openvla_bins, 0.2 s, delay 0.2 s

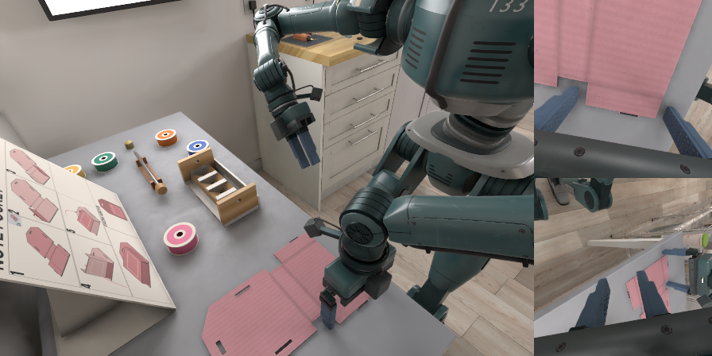R 96 -39 670, 42 91 3, 37 -14 -92, 36. L 151 212 514, 8 77 63, 81 -42 41, 110. Camera 1293, -9 -77 -63

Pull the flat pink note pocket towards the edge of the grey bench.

128 128 128 128 128 128 84 128 127 127 128 128 128 248
